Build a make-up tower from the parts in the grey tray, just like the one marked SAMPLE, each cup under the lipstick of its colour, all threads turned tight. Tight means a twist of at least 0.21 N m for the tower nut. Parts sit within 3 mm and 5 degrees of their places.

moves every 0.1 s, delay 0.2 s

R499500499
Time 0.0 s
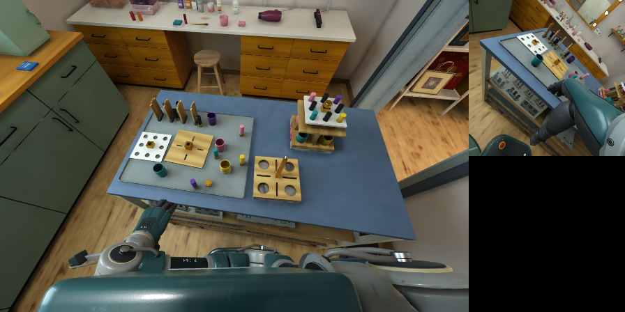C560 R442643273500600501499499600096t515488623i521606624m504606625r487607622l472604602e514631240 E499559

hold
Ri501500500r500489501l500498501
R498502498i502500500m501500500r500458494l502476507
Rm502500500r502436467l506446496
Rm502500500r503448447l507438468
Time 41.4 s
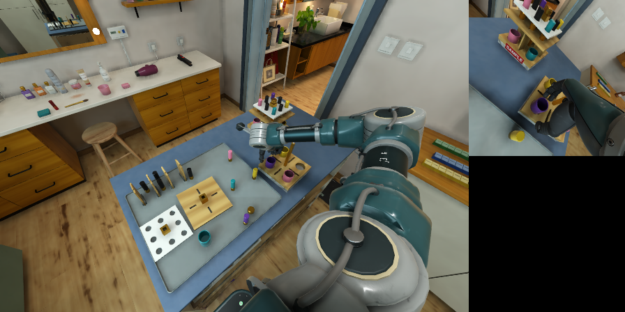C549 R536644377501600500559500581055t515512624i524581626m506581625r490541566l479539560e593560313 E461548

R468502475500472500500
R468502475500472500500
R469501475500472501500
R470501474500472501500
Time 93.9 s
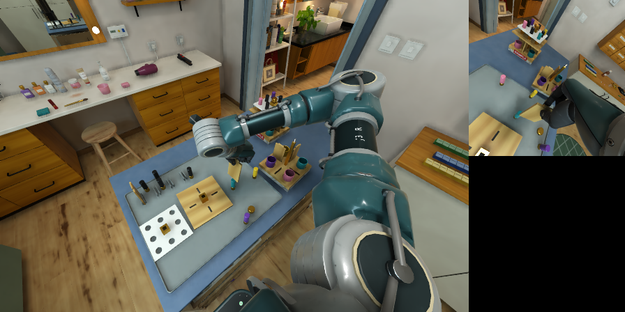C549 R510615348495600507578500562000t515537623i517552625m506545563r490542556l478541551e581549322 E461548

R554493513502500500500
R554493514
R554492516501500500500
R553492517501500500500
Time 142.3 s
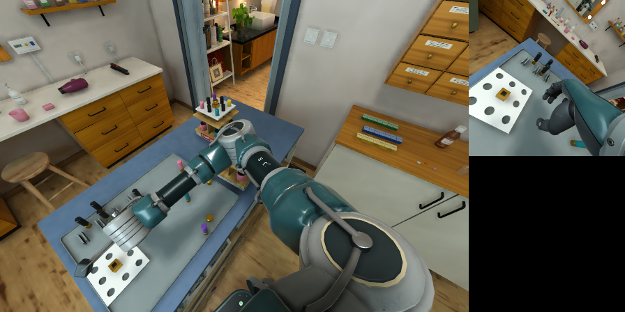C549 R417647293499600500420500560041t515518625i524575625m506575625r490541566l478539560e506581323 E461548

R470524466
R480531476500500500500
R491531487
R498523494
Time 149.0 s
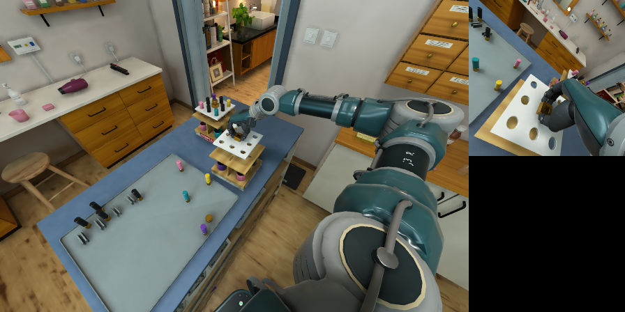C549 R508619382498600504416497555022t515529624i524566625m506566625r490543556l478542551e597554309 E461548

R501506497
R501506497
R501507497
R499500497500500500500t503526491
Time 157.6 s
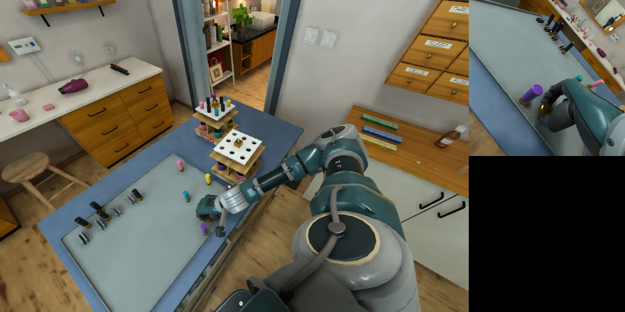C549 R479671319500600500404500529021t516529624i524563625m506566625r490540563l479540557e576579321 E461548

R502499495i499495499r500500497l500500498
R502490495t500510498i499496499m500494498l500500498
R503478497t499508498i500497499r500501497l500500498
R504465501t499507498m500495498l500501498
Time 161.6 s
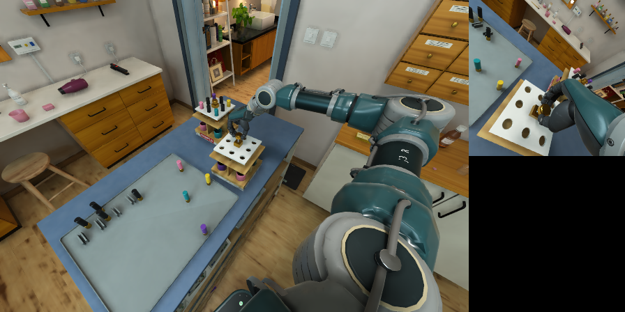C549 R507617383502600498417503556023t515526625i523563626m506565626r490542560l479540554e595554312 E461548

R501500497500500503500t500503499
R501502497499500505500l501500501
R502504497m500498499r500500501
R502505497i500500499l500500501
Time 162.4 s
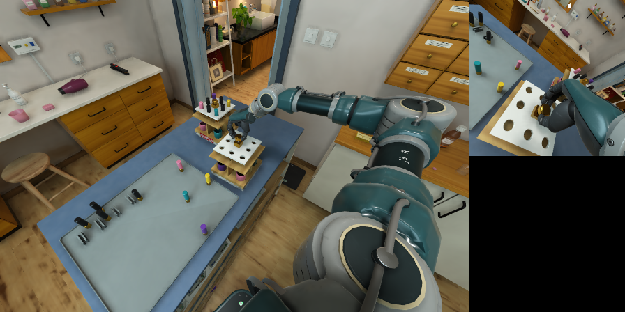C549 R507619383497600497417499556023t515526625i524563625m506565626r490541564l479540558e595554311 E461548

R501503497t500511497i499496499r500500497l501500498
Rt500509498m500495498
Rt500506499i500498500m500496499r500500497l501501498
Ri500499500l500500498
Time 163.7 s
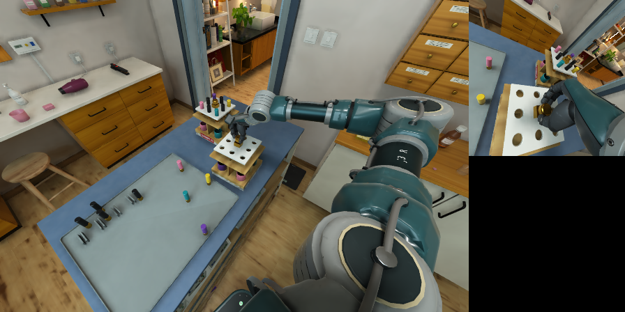C549 R507621383498600497467502594024t515527625i524563625m506568627r490541561l479540555e594555313 E461548

R502499498500550498500m499495498
R502500498499550498500e436502538
R502499497499546498500i499497500m499495499
R501499496499535498500t499501500m500495499
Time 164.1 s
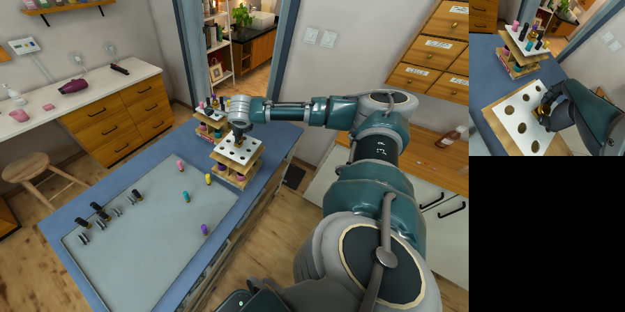C549 R508621383497600498543503590024t515526625i524563625m506566626r490541561l479540555e582554321 E461548

R500500494499520498500t499497499i499501500m500500499
R500500494499501499500t500494499i499508500m500506499r500500502l500500501
R500500495500483500500t500494499i499510499m501508498l501499502
R500500496500464502500t500497500i499509499m501507499l501499503
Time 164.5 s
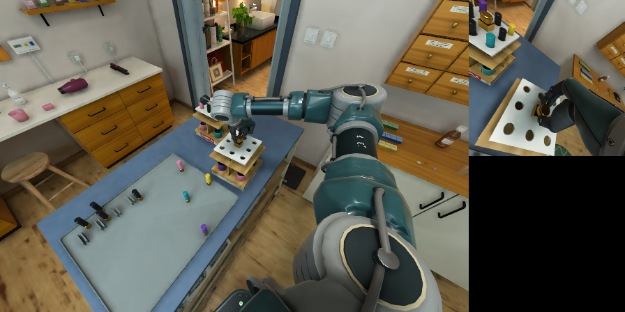C549 R508621383498600497563503577028t514523624i523566626m506566625r490541561l478540556e575554325 E461548

R499501496500452502500t500501501i501503500m501503501r500500502
R500501497501448502500t500502500l500500502
R501501498501448502500r500500502e507500496
R501501498501451502500
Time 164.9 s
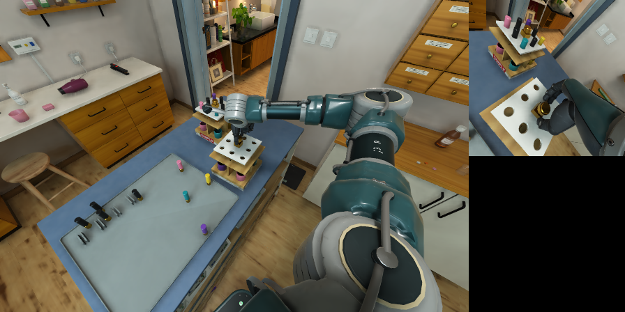C549 R507621382498600497499503600037t515521624i523573625m507573625r490541564l479539559e587555318 E461548

R501501498500455503500r500500502
R501501498500459503500
R501500498501462503500
R501499498501464502500
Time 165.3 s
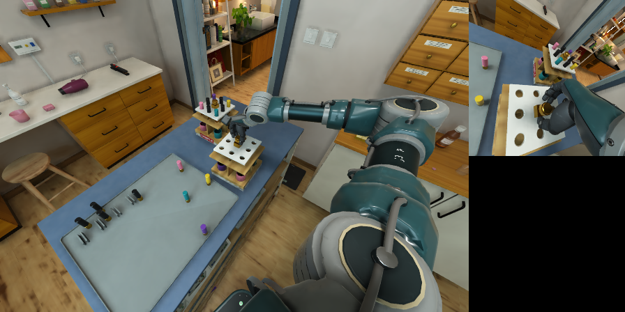C549 R507621382498600497441502580036t515521624i523572625m507573626r491541566l479539559e595554312 E461548

R502499498500465502500
R501499498500465502500
R500499498501464503500
R499499496501458503500e454517533
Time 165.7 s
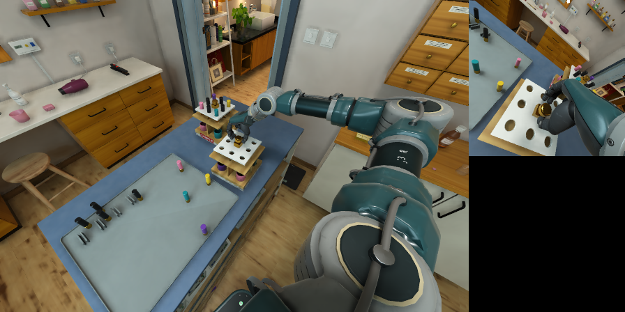C549 R508621383498600497412500548036t515521624i523572625m507573626r491541566l479539559e594555312 E461548

R497499492501451502500
R494500488500445503500
R490498484500441503500
R487497480500439503500
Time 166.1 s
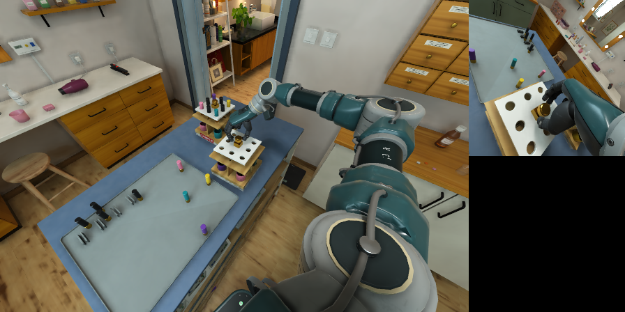C549 R508621383498600497401497486036t515521624i523572625m507573626r491541566l479539559e585559319 E461548

R483497475500437503500i500499500m500498500e403512536
R482497472500445503500t500504500i500495500m500494500e408505531
R481496471500457503500i500495500
R482497471500476501500i500495500m500494500
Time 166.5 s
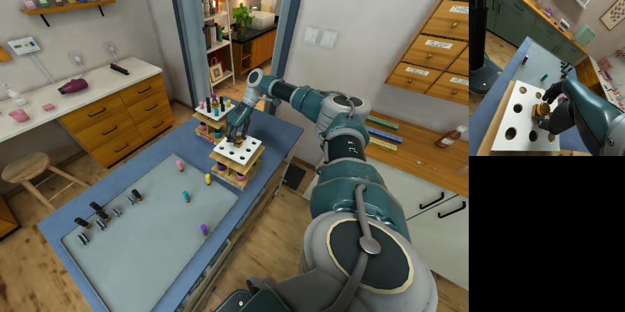C549 R508621383496600496438495422031t515523624i524570626m507569626r491541566l479539559e567560328 E461548

R484499471499494500500t500503501i500496500
R488500474499516499500t500503501
R490501478499534499500t501500500i500499500
R491501482499544498500t501507498i500495499m499495498r500500498l500500499e510504495
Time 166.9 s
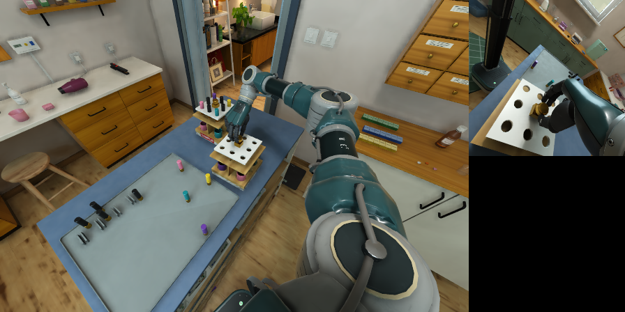C549 R509620383497600496425496434025t515527625i524567626m507566626r491541566l479539559e569560328 E461548

R493501487499549498500t501512496i499493498m499491497r499500497l500500497e511499495
R495501491500550498500t501511497m499492497l501500497
R498501495500549498500t501511498i499495499m500490497r500500497
R499501497500546499500t501511497m500491497r500500497l501501498
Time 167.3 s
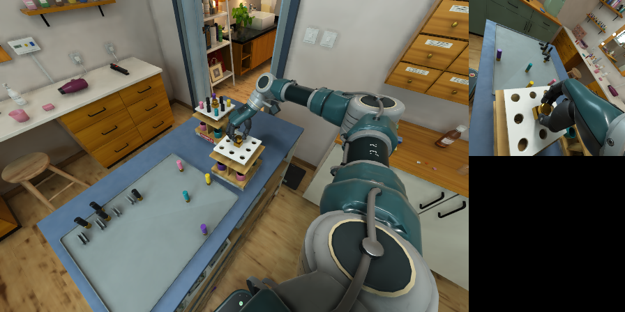C549 R508621383498600497400498492021t515528624i523563625m506565626r490541564l479539557e586557318 E461548

R500501498500542499500t502512497l500500498
R501501497500538498500t502510497i500498499m500493497r500500497l500500498
R501502497500536498500t501507498i500499499m500494498l500500498
R501502497500536498500t501505499m500495499r500501497l500501498
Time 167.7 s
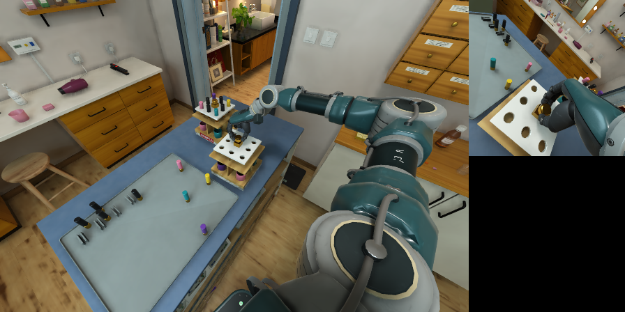C549 R508620383497600497413499549021t515528624i523563625m507565626r490540561l479539555e595555312 E461548

R502501497500536498500i500499500m499494499
R502501497500538498500t502510498i499497500m499492498l500501499
R501501498500541498500t502511497i499496499m499490496r500501498l500501499
R501501498500545498500t501509498m500491497l500501499
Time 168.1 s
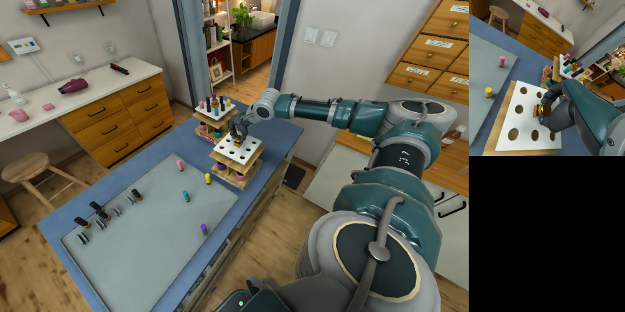C549 R508620383497600497448501586022t515528624i524563625m506566626r490541558l478540553e596555311 E461548

R502501498500549498500t500506498i500497499m500493497l500501499
R502500498499552498500t500504499i500498500m500494498r500501500
R502500497499553497500i500499500l501500500e434510540
R501499497499550497500l501499501
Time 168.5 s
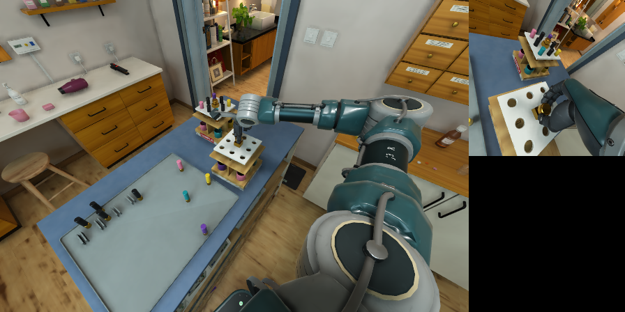C549 R508621383497600498514503599022t516528624i524563625m507565626r490542557l478542551e587557318 E461548

R500499495499538497500t499506499i499498499
R500499494500522498500t499505499m500496498e451504522
R500499494500502499500t500502500i500499500m500499500l500501500e468501514
R500499496500484500500t500500499i500501500m500501500l500501499e482500508
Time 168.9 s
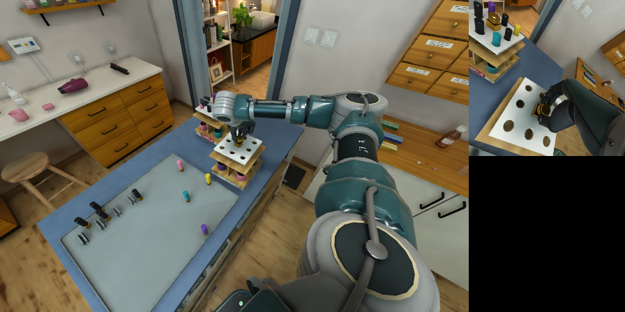C549 R508621382498600498565503576023t516527624i524564625m507565626r490543557l479541552e575558325 E461548

R500500496500466502500t500499500i500502500m500502500e498500501
R500501496500453502500t499499500i500502500m500503500
R500501497501446502500t500498500i500502500m500503500
R500501498501446502500t500495500i500506500m500507500r500499502l500499501
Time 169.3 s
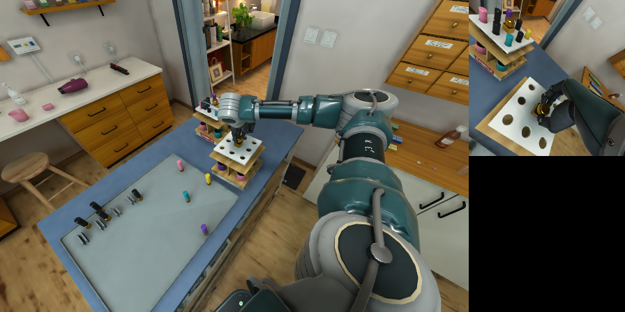C549 R508621382498600497530504595027t517526624i524567626m507567626r490543557l478542551e583556320 E461548

R500501497501450502500t499497500m500505500l501498503
R500500498501454503500t499498500m500503499r500497504l500498505
R501500498501458503500t499499500i500501500r500497504l500499505
R502500498501461503500r500498504l500499503
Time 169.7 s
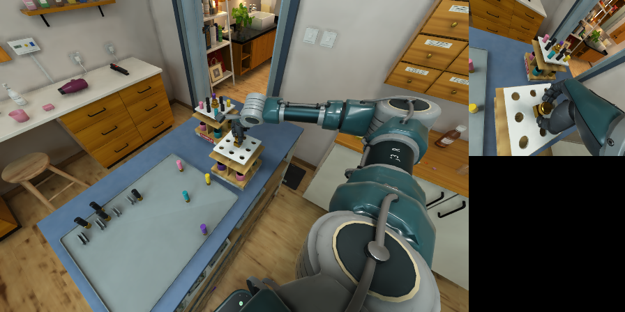C549 R507621382498600496461503592036t516522624i524573626m507573626r490541559l479540554e594555313 E461548

R502499498501463503500i500499500m500499500l500500502
R501499499502463503500r500500502l500500502
R501499499502463502500r500500502
R500499498501463502500
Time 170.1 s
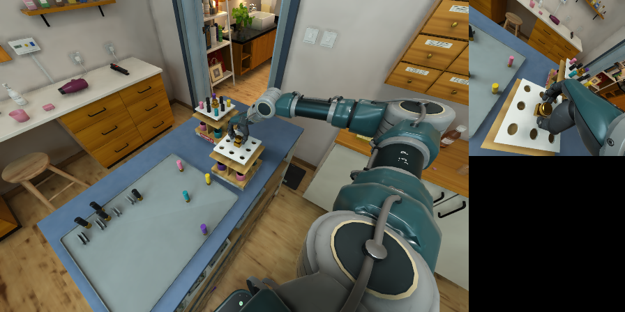C549 R508621383498600497419500559036t516521624i524572626m507572625r490539563l478539558e595555311 E461548

R499498496501458503500r500501501l501500501
R497499492501450503500r500501501
R494499489501445503500
R490498485500442503500
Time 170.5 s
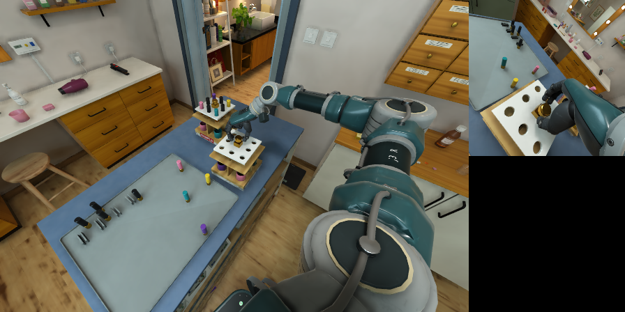C549 R508621383497600498400497494036t516521624i524572626m507572625r490540565l479539559e589558316 E461548

R487497481500439503500e410517541
R483497476500437503500t499501500i500498500m500499500e402509538
R481496473500445503500t499504500i500494500m500495500e407506531
R480496472500457502500e418506522
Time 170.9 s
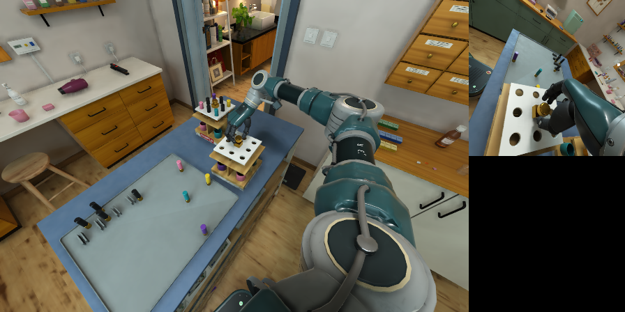C549 R508622383497600496425495435036t515521624i524572626m507572625r490540566l479539559e570561326 E461548

R481497470500470501500t500504500i500495500m500495500
R483498470500480501500t500504500m500497500
Rt500501500m500499500
Rt501508498i499495498m500497498r500500499l500500499
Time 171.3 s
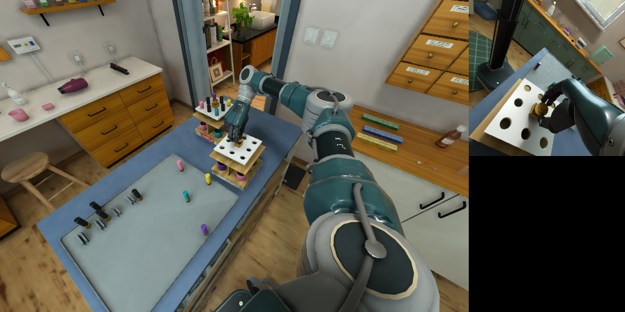C549 R507621383497600497447495416026t515525624i524566626m507566625r490540566l479539559e562560330 E461548

Rt502515496i499491497m499494497r500500497l500500497
Rt503518495i498490497m499492497
R482499470r500500497
R483499469t503518495i498489497m500492498r500500497l501501498
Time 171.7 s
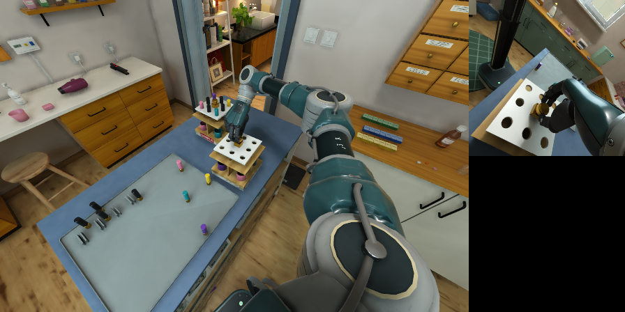C549 R508621383497600497447496415022t514528624i524565625m506564624r491540563l479539557e562560330 E461548

Rm500493498l501501498
Rt504517495i499491497m500494498r500500497l500501498
Rt504518495r499500497l500500498
Rt504517495i499491498l500500498
R482498471500488502500t504516496i499492498m500495498r500501498l500500498
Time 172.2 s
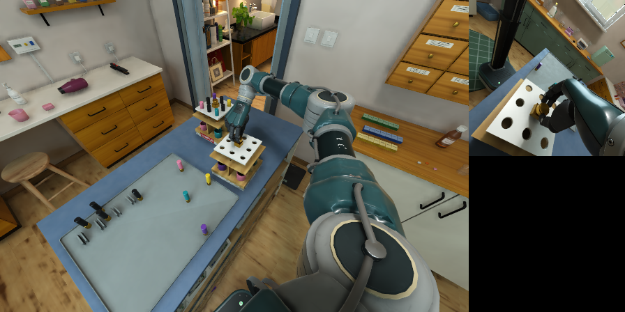C549 R508621382497600497447496415022t513527624i523564625m506563624r491540560l479540554e563560329 E461548

Rl500501498
hold
Rr499501499
Rt503513496i499493498m500495498
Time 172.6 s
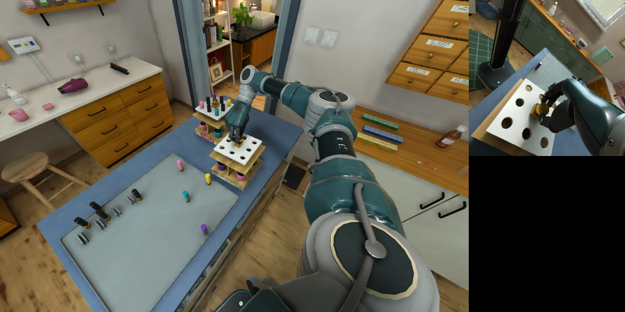C549 R508621382496600497446496416022t514527624i524564625m506564624r491541557l478541552e563560329 E461548

Rt501505499i500497499m500498499r500501500
Rt500499500i500501500m500501500r501499501
Rt500499500m500501500
Rt500498500i500502500m500502500
Rt500498500i500503500m500502500
Rt501495500i500506500m500506500l500499501
R481499471t501496500r500499502l500498503
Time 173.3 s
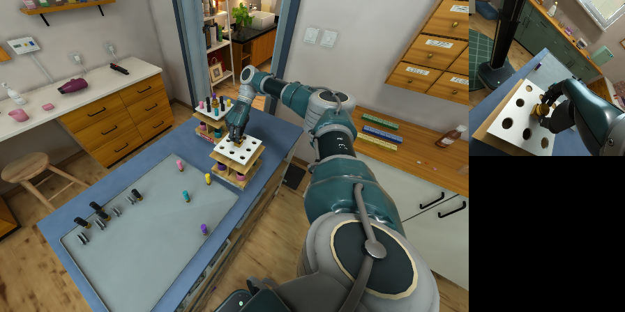C549 R508620382497600497446496416027t513525624i524566625m506566625r491540558l478541552e563560329 E461548

Rt501498500i500504500r499501505l500498506
Rt501500500r499500505
Rm500501500r500499503
Rr500500502l501500502
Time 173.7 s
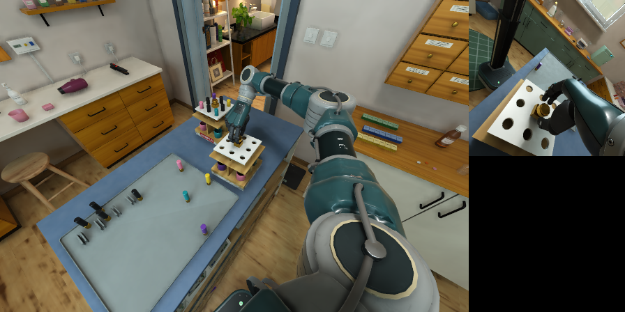C549 R508621382497600497446496416036t514521624i524572625m506571625r490540561l478539556e563560329 E461548

Rr500500502
Rl500500502
Rr500500502l500500501
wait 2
R480498472499487501500
R480498472499486501500
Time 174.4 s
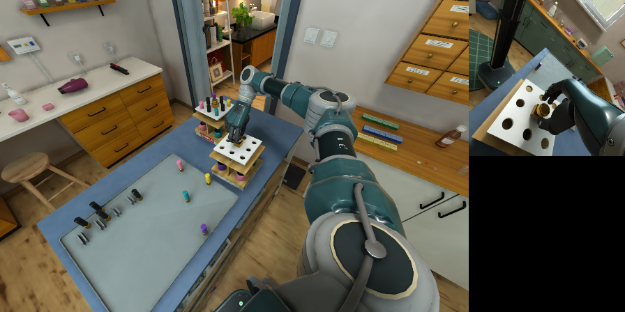C549 R508621382497600497446496416036t515521624i524572625m506572625r490540566l479539559e563560329 E461548

hold
R481499471499487501500
hold
hold
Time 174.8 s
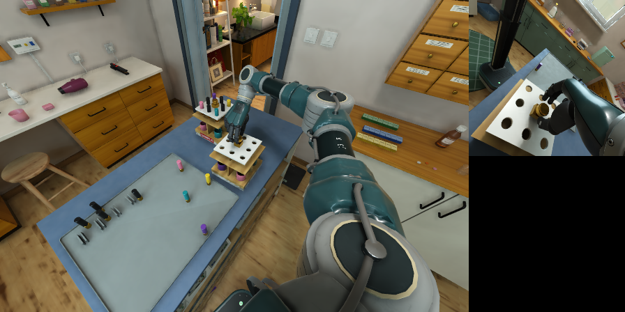C549 R508620382497600497447496415036t515521624i524572625m506572625r490540566l479539559e562560330 E461548

R482499471499485502500
R482499471499481502500
R482500470500478502500
R482499470500477502500
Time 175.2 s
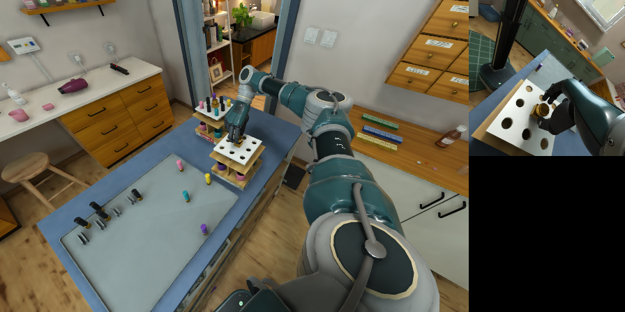C549 R508621382497600496450495413036t515521624i524572625m506572625r490540566l479539559e561560330 E461548

R483499470499477502500t500504500i500495500m500496500
R484500470499476502500
R485501469499482502500t500504500i500495500
R484500469500493501500t500504500i500496500m500496500
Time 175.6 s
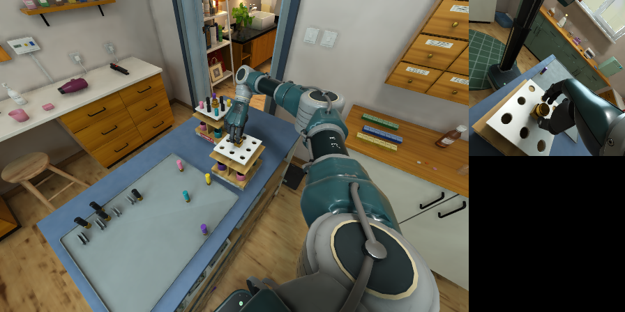C549 R508621382497600496462495408030t515524624i524569625m506569625r490540566l479539559e557561331 E461548

R483500471500508500500t501501500i500499500m501500500
R484500474500525500500t501507498i499497499m500498499r500500499l500500499e488507503
R486500477499538499500t502514496i499495498m500496498r500500497l501500497
R489499480499544499500t502519494i499491497m500491497
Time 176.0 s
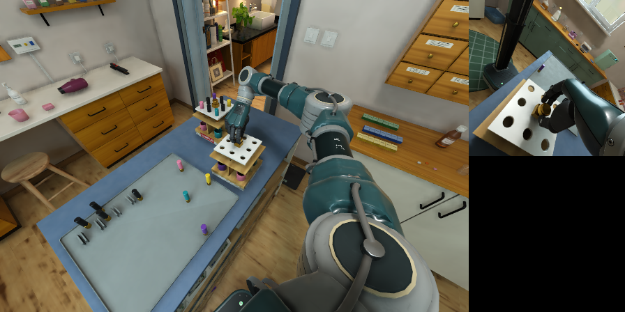C549 R509622382498600496439496421026t515526624i524566625m506567625r490540566l479539559e566561328 E461548

R491500484499546499500t502516496r500500497
R493500489499548498500r500500497l501500498
R496501492499549498500i499494499l500500498e505498498
R499501495500547498500m499491497r500500497l500500498
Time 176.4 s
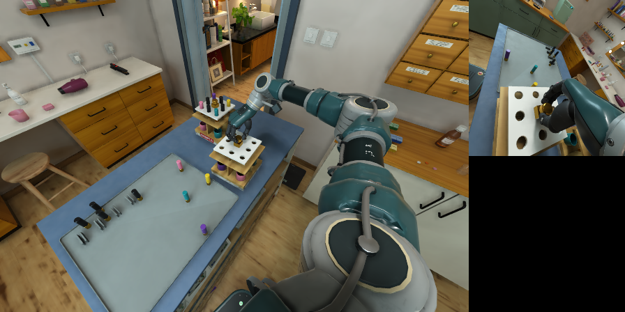C549 R508622382498600496402498481020t514530623i524562624m507567624r490540562l479539556e584559319 E461548

R501501497500545498500r500500497l500500498
R501502498500542498500
R502502498500539498500t504515495m500490497r500501498l500501498
R502502498500537498500
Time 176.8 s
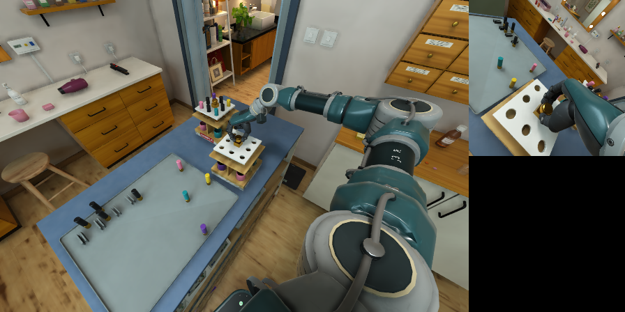C549 R508621382498600496410500543020t514530623i523562625m506567624r491540559l479539554e594556312 E461548

R503502498499537498500
R503502498499537498500t502514496r499501499l500501499
R503502498500539497500
R503502498500543497500e462504531
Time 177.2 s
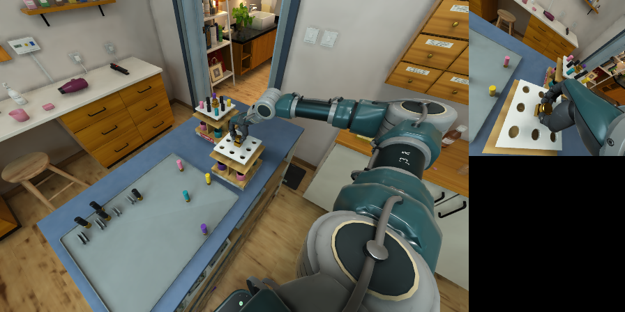C549 R508621382497600495443502582020t516531623i524563625m506567625r490541557l479540552e596555311 E461548

R504501498499547497500t501513496m499491497r500502499l500501499
R504501498499550497500t501512496i499494498
R504501497499547496500t500511497
R504501497499536497500t499511497
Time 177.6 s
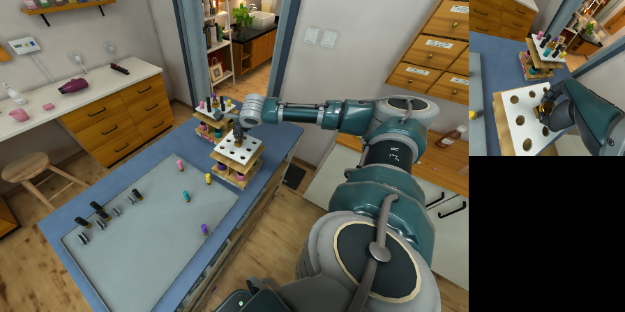C549 R508622382496600496503504600020t517531623i524564625m506567625r490542556l478542551e590556316 E461548

R504501496499519498500t499507498i499496499m500495499
R505500496499500499500t500502500i500499500m500499500
R502499496500500500500t499500500i500501500m500501500
Rt499499500i500501500m500502500
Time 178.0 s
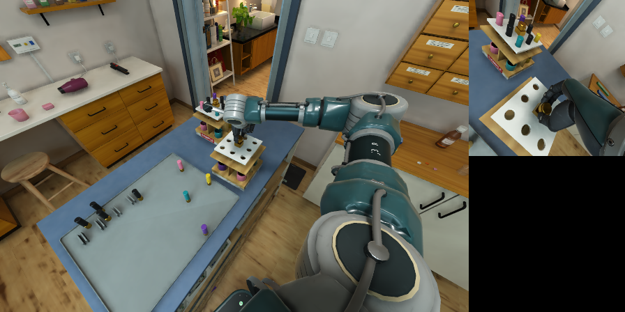C549 R508621382496600496531505595022t519529624i525565625m506567625r490543556l478542551e584557320 E461548

Rt499499500i499501500m500503500
Rt500498500i499501500m500503500
Rt499495500i499504500m500504500r500498502l500499502
Rt498494500i499505499m500502500r500499504l500499503
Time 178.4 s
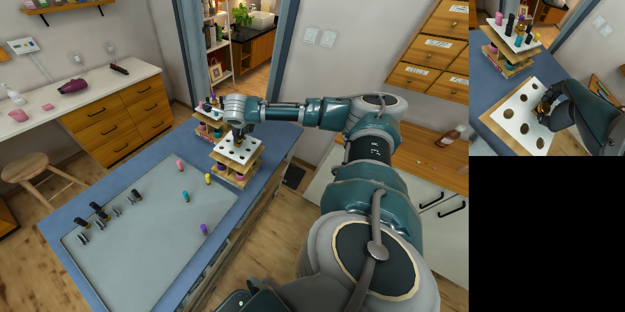C549 R508621382496600496535505594027t518528624i524568626m506571625r490543556l478542551e583557321 E461548

Ri499505499r500497505l501498506
Ri500502500r500499506l500499504
Rl500500503
Rt499499500r500501503l500500502
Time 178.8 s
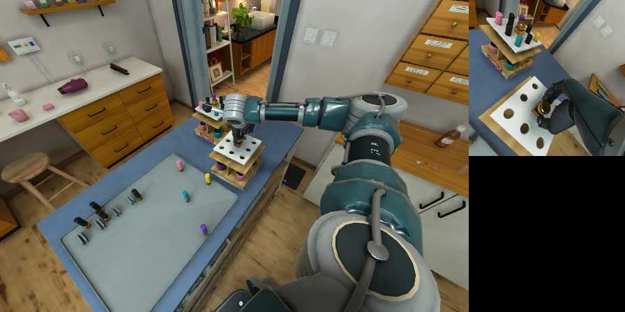C549 R508621382496600496535505594035t516522624i523573625m506572625r490540561l478540556e583557321 E461548

Ri500499500r500500502
Rr500500502
Rl501500501
hold
hold
Rl500499501
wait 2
R501500499
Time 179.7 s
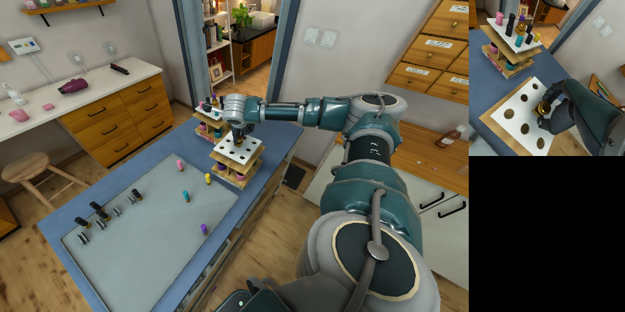C549 R508621382496600496535505594036t515522624i524572625m506572625r490540566l479539559e583557321 E461548

hold
R501500498
hold
R501500498500498500500
R501500498501492500500
R501501498501482501500
